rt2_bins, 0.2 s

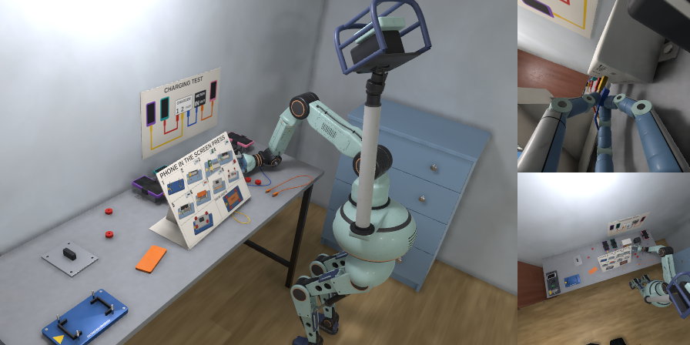R 579 123 43, 49 87 -7, -13 -1 -99, 4, tips 0 -13 146, 5 6 144, -7 6 145. Base. Camera -390 1551 1072, 41 -75 -51, -84 -54 11

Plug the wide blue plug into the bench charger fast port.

0 132 129 127 128 126 130 236 128 129 127 127 128 126 129 128 127 128 128 128
